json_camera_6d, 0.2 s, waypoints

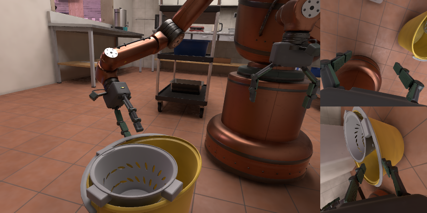R -96 85 654, 44 83 -33, -58 54 61, 60. L 368 -7 590, -6 95 31, -96 -14 24, 138. Camera 591, 5 -95 -31
{"right": {"position": [-0.096, 0.085, 0.654], "rotation": [-0.686, 0.077, -0.723, -0.578, 0.545, 0.607], "gripper": 0.060}, "left": {"position": [0.368, -0.007, 0.590], "rotation": [-0.268, 0.286, -0.920, -0.962, -0.135, 0.238], "gripper": 0.138}}

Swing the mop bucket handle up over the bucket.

{"right": {"position": [-0.079, 0.046, 0.630], "rotation": [-0.681, 0.075, -0.729, -0.579, 0.555, 0.597], "gripper": 0.045}, "left": {"position": [0.368, -0.007, 0.591], "rotation": [-0.266, 0.287, -0.920, -0.962, -0.132, 0.237], "gripper": 0.138}}
